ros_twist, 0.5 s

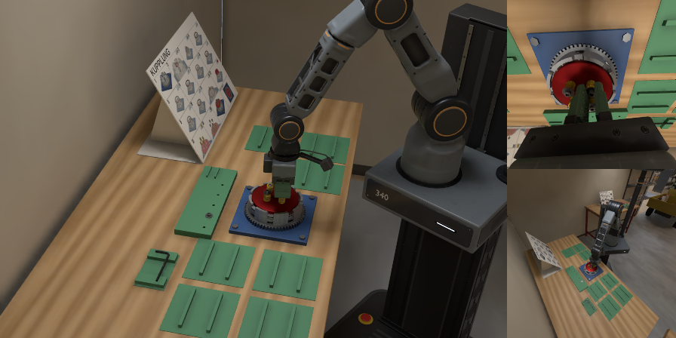R 329 -234 96, -1 0 -100, 79 62 -1, 13. Base. Camera 1421 600 1088, -63 -54 -56, -67 74 4

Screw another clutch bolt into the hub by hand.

twist: {linear: {x: 0.000, y: 0.000, z: 0.000}, angular: {x: 0.00, y: 0.00, z: 0.02}}
gripper: {position: 0.006}
cmd_vel: {linear: {x: 0.000, y: 0.000}, angular: {z: 0.000}}
